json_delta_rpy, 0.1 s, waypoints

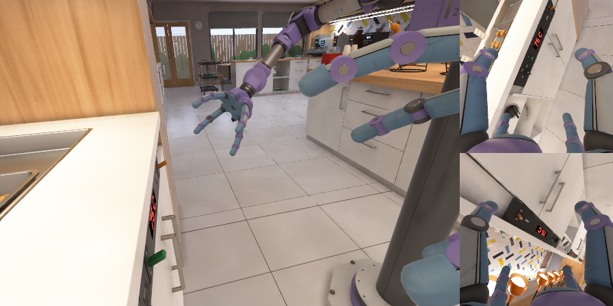R 585 -476 907, 84 26 -48, -17 96 23, 195, tips 0 -110 179, 109 0 179, 0 109 179, -109 0 179. L 726 78 1032, 44 -64 -63, -80 -60 4, 195, tips 0 110 179, 110 0 179, 0 -110 179, -110 0 179. Camera 949 151 1144, -50 -76 -41, -82 56 -4

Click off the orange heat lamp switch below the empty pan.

{"right": {"position": {"x": -7.2, "y": -17.6, "z": -11.1}, "rotation": {"roll": -2.6, "pitch": -4.3, "yaw": -4.6}, "index": {"index_x": -0.1, "index_y": 0.0, "index_z": 0.0}, "ring": {"ring_x": 0.1, "ring_y": 0.0, "ring_z": 0.0}}, "left": {"position": {"x": 0.1, "y": -0.1, "z": 0.0}}}
